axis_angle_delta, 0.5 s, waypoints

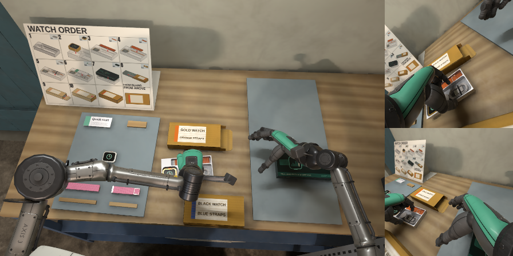R 532 -318 109, -14 62 -77, 98 20 -1, 95, tips 15 -8 124, 21 101 125, 4 102 125, -12 102 122, -28 99 105. L 493 -131 40, 2 1 -100, -100 -9 -2, 29, tips 15 -15 124, 15 -74 126, 6 -44 64, -10 -42 57, -22 -39 53. Base. Camera 186 -154 907, 47 4 -88, 6 -100 -2

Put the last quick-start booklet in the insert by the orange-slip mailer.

right position: 0.0 0.0 0.0; gripper: 9.4; thumb: 0.0 0.0 0.0; index: 0.0 0.0 0.0; middle: 0.0 0.1 0.0; ring: 0.0 0.1 0.0; little: -0.1 0.2 -0.1
left position: 0.0 0.0 0.4; gripper: 3.1; thumb: 0.0 0.0 0.0; index: 0.0 -0.4 0.0; middle: 0.0 0.1 0.9; ring: 0.0 0.3 0.6; little: 0.1 0.0 0.7
base: 0.0 0.0 0.0
